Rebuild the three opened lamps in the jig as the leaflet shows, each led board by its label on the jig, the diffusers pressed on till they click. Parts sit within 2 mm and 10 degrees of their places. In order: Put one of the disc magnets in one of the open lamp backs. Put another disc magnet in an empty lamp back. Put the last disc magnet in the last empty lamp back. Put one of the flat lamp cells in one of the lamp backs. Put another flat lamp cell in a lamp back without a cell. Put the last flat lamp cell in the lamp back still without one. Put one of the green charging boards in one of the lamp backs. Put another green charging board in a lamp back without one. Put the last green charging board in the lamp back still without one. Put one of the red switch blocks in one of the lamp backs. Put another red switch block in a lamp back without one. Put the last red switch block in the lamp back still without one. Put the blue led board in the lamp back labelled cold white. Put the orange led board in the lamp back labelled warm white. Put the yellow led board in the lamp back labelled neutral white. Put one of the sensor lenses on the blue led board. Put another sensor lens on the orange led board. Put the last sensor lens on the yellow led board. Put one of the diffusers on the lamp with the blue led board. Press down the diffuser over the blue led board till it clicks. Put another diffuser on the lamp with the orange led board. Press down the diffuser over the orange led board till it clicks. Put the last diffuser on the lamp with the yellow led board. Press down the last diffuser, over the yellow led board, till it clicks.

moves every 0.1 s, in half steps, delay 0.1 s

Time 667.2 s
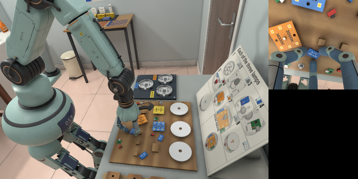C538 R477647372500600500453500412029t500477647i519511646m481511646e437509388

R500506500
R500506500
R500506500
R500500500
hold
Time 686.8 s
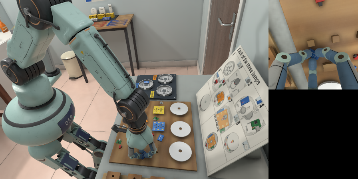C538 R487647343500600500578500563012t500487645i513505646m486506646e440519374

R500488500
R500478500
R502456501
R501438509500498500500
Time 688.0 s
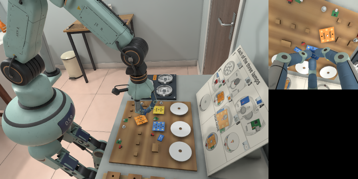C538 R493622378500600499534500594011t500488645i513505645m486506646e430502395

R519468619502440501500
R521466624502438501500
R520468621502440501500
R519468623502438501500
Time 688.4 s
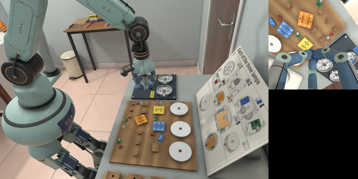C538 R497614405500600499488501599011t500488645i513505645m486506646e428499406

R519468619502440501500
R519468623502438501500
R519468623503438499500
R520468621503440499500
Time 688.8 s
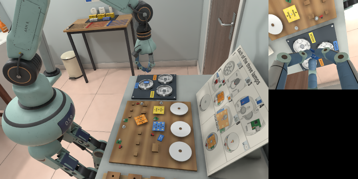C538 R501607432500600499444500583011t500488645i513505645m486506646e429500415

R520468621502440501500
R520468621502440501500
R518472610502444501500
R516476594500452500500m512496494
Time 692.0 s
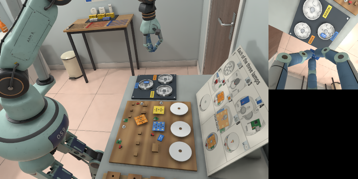C538 R511599457503600505402502521010t500489644i513505645m486505646e435512415

R547606518518502486500
R545608517520502486500
R540604518518500486500
R533596515515500489500
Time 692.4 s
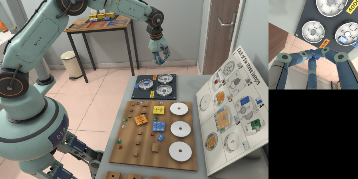C538 R521622461512598518403508523010t500489644i513505645m486505646e443522416

R524586511512500490500
R513568505
R504548500
R500526500
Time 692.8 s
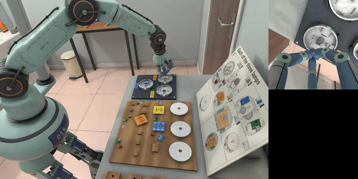C538 R526639463517596524403511523010t500489644i513504645m486505646e449531417

hold
hold
R500500500
hold
R504502501
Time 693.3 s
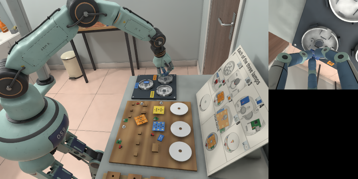C538 R526641464518595524404512524010t500489644i513504645m486505646e450533418

R506502502
R504504501
R502506501
R500508500
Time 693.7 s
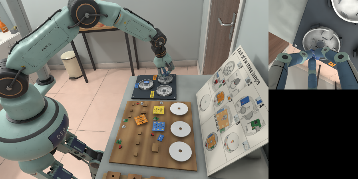C538 R526642464518595524404512524010t500489644i513504645m486505646e450534418

R500508500
R500506500
R500506500
hold
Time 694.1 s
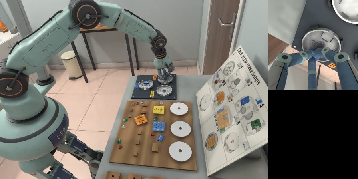C538 R526643464518595524404512524010t500489644i513504645m486505646e450535418

hold
hold
R500500500500498500500
R500502500
R500504500
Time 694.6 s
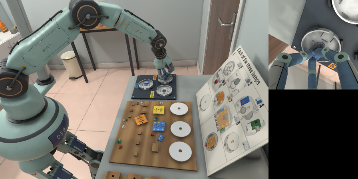C538 R526643464518595524403512523010t500489644i513504645m486505646e451535418

R500506500
hold
R500504500
hold
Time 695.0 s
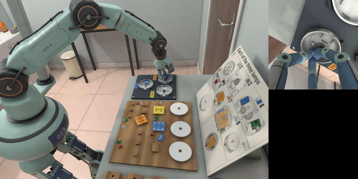C538 R526644464517595524403512523010t500489644i513504645m486505646e451536418

hold
R500502500
Ri490497495
Rt500501499i493499497m509498496
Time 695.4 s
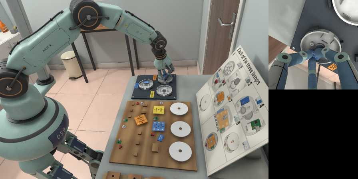C538 R526645464518595524403512523010t500489644i513504645m486505646e451536418

Rt500497501i498502500m504501499
R500498500t500494502i502504501m500503500
R499490502499498502500t500489503i507507502m495506501
R501478503488498508500i508507502m494506501
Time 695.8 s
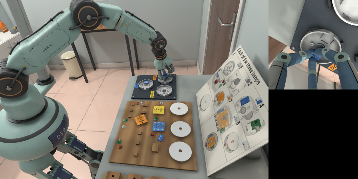C538 R526645464517595524403512523012t500487645i513506645m486506646e451536418

R501468503476500517500i505504501
R503460503471502521500t500498500i502501500m498501500
R504456501471500519500
R502470501481500512500
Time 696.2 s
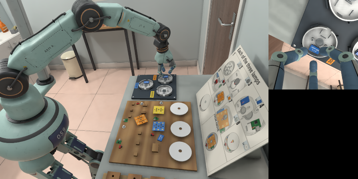C538 R526638464507599511402505521029t500478647i520512647m481511647e451540422

hold
hold
R500500500
R501496498
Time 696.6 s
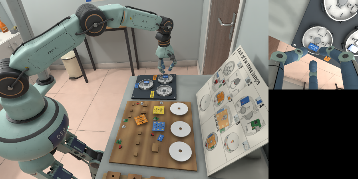C538 R526635464502600502402501521028t500478647i520511647m481511647e452545425

R499476491
R495458479500508500500
R491464456501534503500
R489482438500560504500
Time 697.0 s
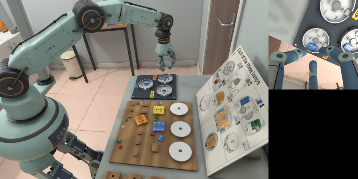C538 R526629461502600503404501527028t500478647i520511647m481511647e451540423

R488496429502572507500
R487500429502574505500
R487502429502574505500
R485502428502574505500
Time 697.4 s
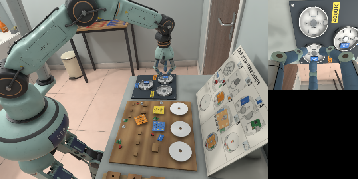C538 R523628445500600504431497573028t500478647i520511647m481511647e450531415

R487502429505574504500
R487502429506574502500
R487502429504574501500
R485502428504576501500
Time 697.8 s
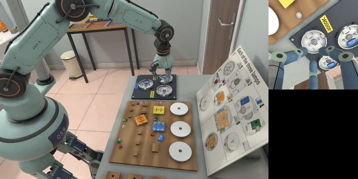C538 R520628429501600508481492598028t500478647i520511647m481511647e447524406

R485502428506574502500
R487502429506574500500
R486502430504574500500
R486502430503574499500
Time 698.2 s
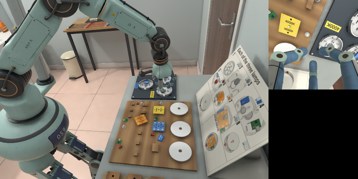C538 R517629414506599511538488592028t500478647i520511647m481511647e444517397

R486502430503574497500
R484502430503572497500
R484502430503572497500
R486504430501574496500
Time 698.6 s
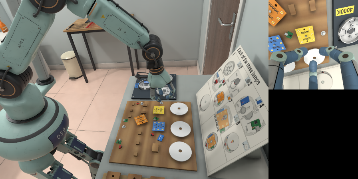C538 R514629398514599509581484557028t500478647i520511647m481511647e440512390

R486502430501576496500
R486502430502574494500
R486502430500574494500
R486504430498576495500
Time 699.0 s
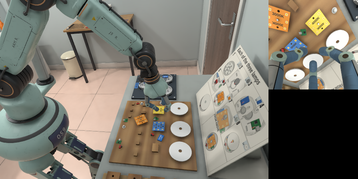C538 R511630382520598501598480504029t500478647i520511647m481511647e436509385

R486504430498576495500
R487508429498570495500
R486522430497548497500
R488536436498522499500
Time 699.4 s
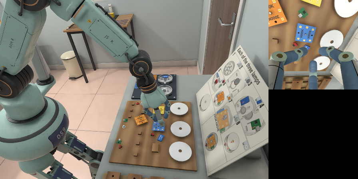C538 R508632366521597489586476455029t500478647i520511647m481511647e435508381

R492544459
R497542486
R498528499
hold
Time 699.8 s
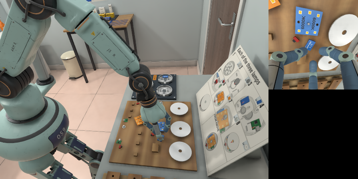C538 R506640359520597488583476450029t500478647i520511647m481511647e439512377

hold
hold
R501500503
R502502505
R502504505501500498500
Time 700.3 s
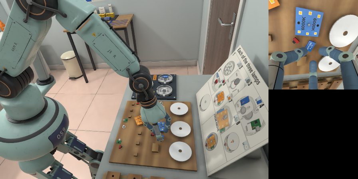C538 R506641359520597488583476450029t500478647i520511647m481511647e440513377

R501508503
R499510502
R500512500
R500512500
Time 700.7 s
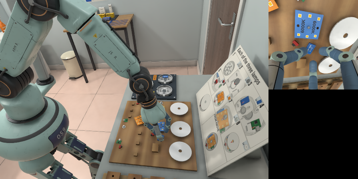C538 R506642360521597488583476450029t500478647i520511647m481511647e440514377

R500510500
R500508500
R500508500
R500506500
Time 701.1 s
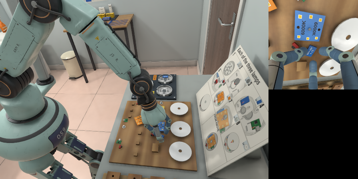C538 R506645360521597488583476450029t500478647i520511647m481511647e442515377

R500506500
R500506500
R500506500
R500500500
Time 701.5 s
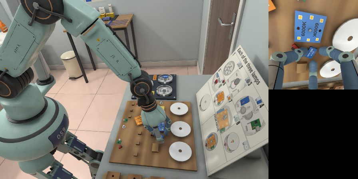C538 R506646360521597488583476450028t500478646i520511647m481511647e442516377

hold
hold
hold
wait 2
R508500497
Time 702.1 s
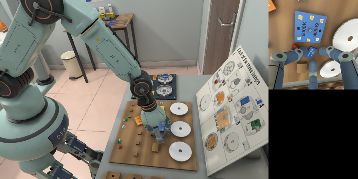C538 R506646360521597488583476450028t500478647i520511647m481511647e442516377

R514500492
R517500489
R516500491
R514500490
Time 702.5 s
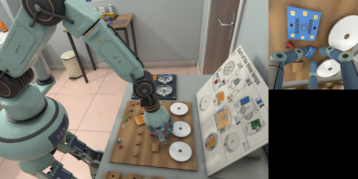C538 R509646359521597488583476450029t500478647i520511647m481511647e443517376

R514498490499500502500
R507490494506502513500
R498482499513500522500
R497476501516500525500
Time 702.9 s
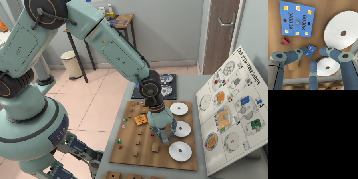C538 R511644357515598491584482449029t500478647i520511647m481511647e444519375

R500476500515500527500
R500486500511500517500
R500496500504500506500
hold
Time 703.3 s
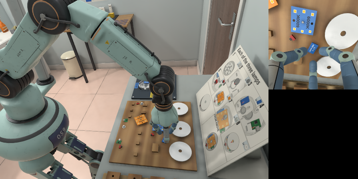C538 R510640358500600500586500448029t500478647i520511647m481511647e446522373

hold
R500502500500470500500
R500502500500440500500
R500502500500432500500
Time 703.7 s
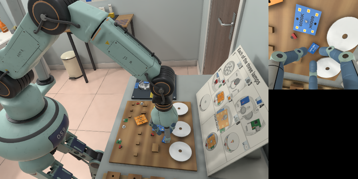C538 R510641358500600500593500463029t500478647i520511647m481511647e446522373

R501502498500432500500
R501502498500432500500
R502502501500432500500
R500502500500430500500
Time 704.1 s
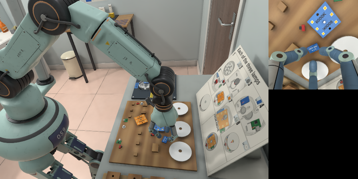C538 R510641357500600499599500514029t500478647i520511647m481511647e446522373

R500502500500430500500
R500502500499430502500
R500504500499430502500
R500502500502430501500
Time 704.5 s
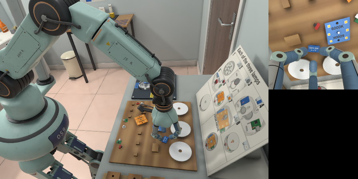C538 R510642357500600499578501563029t500478647i520511647m481511647e447522373

R500502500502436501500
R500502500500462500500
R500500500500488500500
R500498500500498500500
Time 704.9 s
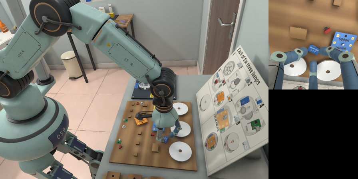C538 R510642357500600500550500587029t500478647i520511647m481511647e447523373

hold
hold
R500506500
R497510501
R497510501
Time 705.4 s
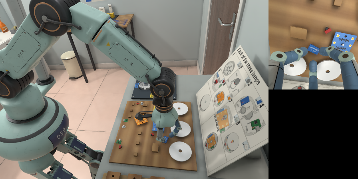C538 R510642357500600500549500587029t500478647i520511647m481511647e447523373

R499510502
R500512500
R500512500
R500510500
